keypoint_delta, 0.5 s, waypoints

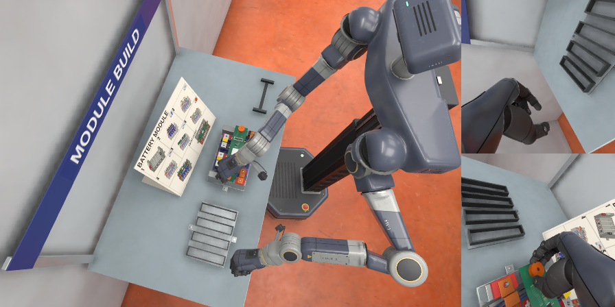R 49 1113 291, 1 100 0, -90 1 -43, 14, tips 6 32 123, 25 59 124, 5 64 125, -10 43 56, -22 42 51. L 87 1052 -62, -17 80 -57, 96 0 -28, 13, tips 16 -27 125, 15 -66 125, 6 -43 74, -10 -40 66, -21 -39 60. Base. Camera 1244, 5 94 33, 100 -5 0

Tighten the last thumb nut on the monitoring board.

R496499503488500494512500510t522536482i495483492m501480490r500500500l501499501 L499500501505499499496500502t500500500i500500500m500500500r500500500l500500500 B500500500
